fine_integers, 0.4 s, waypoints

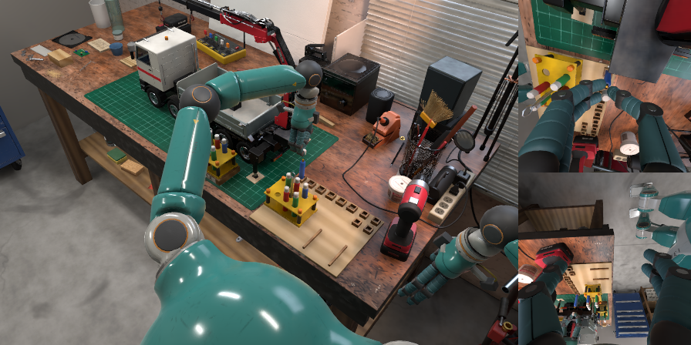R 360 -191 989, 4 33 -94, -99 12 0, 110, tips 0 -64 146, 12 63 147, -12 63 147. L 606 243 954, -6 -3 -100, 100 4 -6, 3, tips 0 12 145, 12 -6 146, -12 -10 147. Base. Camera -227 -184 1735, 60 41 -69, 57 -82 0
36040,-19147,98924,-18991,21504,3241,10980,0,-6382,14574,1151,6308,14680,-1152,6308,14680,60617,24335,95433,-21538,-22506,936,348,0,1233,14523,1151,-605,14552,-1151,-1045,14724,0,0,0

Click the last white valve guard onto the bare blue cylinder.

36057,-19146,98952,-18989,21504,3240,10991,0,-6405,14567,1151,6264,14717,-1152,6264,14717,60603,24366,95246,-21537,-22515,934,0,0,933,14417,1151,-611,14550,-1151,-530,14546,-3,-4,-1
